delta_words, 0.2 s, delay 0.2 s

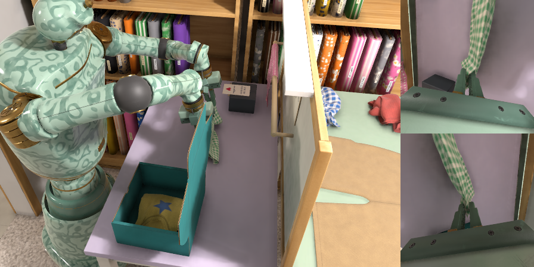R 14 821 918, 25 96 -8, 95 -26 -16, 11. L 45 821 1108, 25 96 -9, -95 26 15, 9. Base. Camera 944, 0 66 75, 100 0 0

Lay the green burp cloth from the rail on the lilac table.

R left 32 down 27 near 5 tipaway 0 close 6 L left 32 down 27 near 5 tipaway 0 close 2 B500500500
